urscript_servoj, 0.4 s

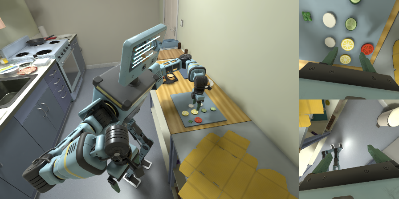R joints 156 77 -95 113 112 -115 41, 378 -411 256, 0 0 -100, 0 -100 0, 110. L joints -48 120 80 118 97 -89 93, 444 286 88, 0 0 -100, 59 -80 0, 67. Torso joints 390. Base. Camera 613 -579 823, -43 65 -62, 86 52 -6
servoj([2.7187, 1.3359, -1.6583, 1.9698, 1.9472, -2.0106, 0.7120]) # right
rq_move(0) # right
servoj([-0.8399, 2.0867, 1.3961, 2.0613, 1.6935, -1.5481, 1.6306]) # left
rq_move(101) # left
set_torso([0.390])
set_base([0.000, 0.000, 0.0000])

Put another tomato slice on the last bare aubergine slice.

servoj([2.7197, 1.3362, -1.6573, 1.9706, 1.9489, -2.0110, 0.7134]) # right
servoj([-0.8609, 2.3112, 1.3044, 1.9084, 1.6768, -1.4220, 1.6863]) # left
